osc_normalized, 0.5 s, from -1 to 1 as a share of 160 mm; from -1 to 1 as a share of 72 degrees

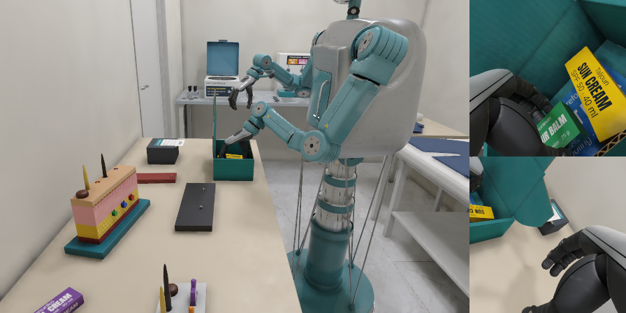R 381 -299 993, 0 0 -100, 91 42 0, 54, tips 15 12 124, 21 81 125, 4 81 126. L 418 1 840, 0 12 -99, -100 -1 0, 45, tips 15 -14 124, 21 -74 125, 3 -74 125. Base. Camera 451 1059 1293, -3 -93 -37, -100 2 3

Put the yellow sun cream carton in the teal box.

[0.001, 0.005, 0.001, 0.000, 0.000, 0.014, -0.04, 0.000, 0.019, 0.000, 0.000, -0.017, 0.000, 0.000, -0.018, 0.000, -0.001, -0.001, -0.009, 0.000, 0.000, 0.000, 0.38, 0.006, 0.018, 0.001, -0.003, -0.015, -0.001, 0.004, -0.016, 0.001, 0.000, 0.000, 0.000]
